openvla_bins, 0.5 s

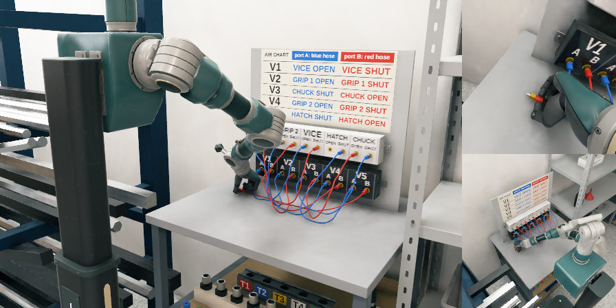R 39 147 1657, -21 88 43, 68 -19 71, 5, tips 18 32 106, 18 61 108, 6 43 75, -10 40 66, -21 39 60. Base. Camera 562, 0 -97 -26

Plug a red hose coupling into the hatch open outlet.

128 128 128 128 128 128 0 128 130 127 129 123 127 128 128 126 128 128 127 128 128 128 128 128 128
